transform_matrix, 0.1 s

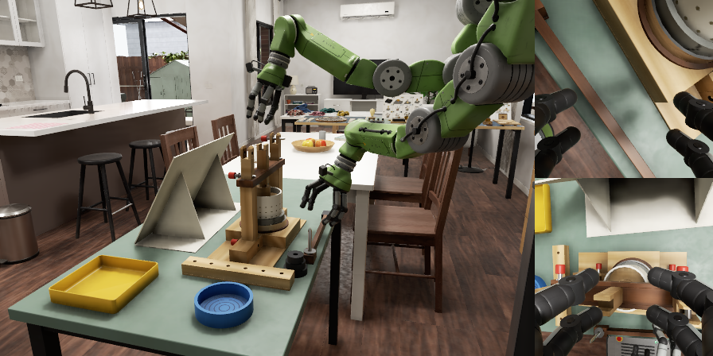R 641 -127 349, 31 21 -93, 0 -98 -22, 39, tips 18 -27 147, 18 28 147, -18 27 147, -18 -27 147. L 466 -132 71, 42 21 -88, 79 -56 24, 79, tips 18 48 147, 18 -47 147, -18 -46 147, -18 47 147. Base. Camera 259 948 479, 31 -91 -26, -95 -31 -2
right matrix: 0.950 0.005 0.312 0.641 -0.065 -0.975 0.212 -0.127 0.305 -0.221 -0.926 0.349; gripper: 0.039; thumb: 0.018 -0.027 0.147; index: 0.018 0.028 0.147; middle: -0.018 0.027 0.147; ring: -0.018 -0.027 0.147
left matrix: 0.444 0.793 0.418 0.466 0.800 -0.561 0.215 -0.132 0.404 0.239 -0.883 0.071; gripper: 0.079; thumb: 0.018 0.048 0.147; index: 0.018 -0.047 0.147; middle: -0.018 -0.046 0.147; ring: -0.018 0.047 0.147
base: 0.000 0.000 0.000

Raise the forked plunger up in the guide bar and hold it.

right matrix: 0.862 0.022 0.507 0.623 -0.069 -0.985 0.159 -0.094 0.503 -0.172 -0.847 0.349; thumb: 0.018 -0.028 0.147
left matrix: 0.531 0.605 0.593 0.468 0.614 -0.758 0.223 -0.115 0.584 0.246 -0.774 0.077; gripper: 0.109; thumb: 0.018 0.064 0.146; index: 0.018 -0.065 0.147; middle: -0.018 -0.064 0.147; ring: -0.018 0.065 0.147
